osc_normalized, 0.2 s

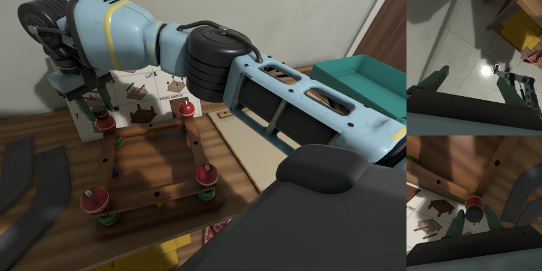R 657 -77 157, 0 0 -100, -30 95 0, 44. L 303 548 156, 0 0 -100, 0 -100 0, 110. Base. Head -39 47. Camera 190 -50 469, 53 -43 -73, -63 -78 0

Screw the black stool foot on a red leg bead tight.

[0.000, -0.002, 0.000, 0.001, 0.004, 0.010, 0.20, 0.000, 0.000, 0.000, 0.000, 0.000, 0.000, -1.00, 0.000, 0.000, 0.000, 0.000, 0.000]
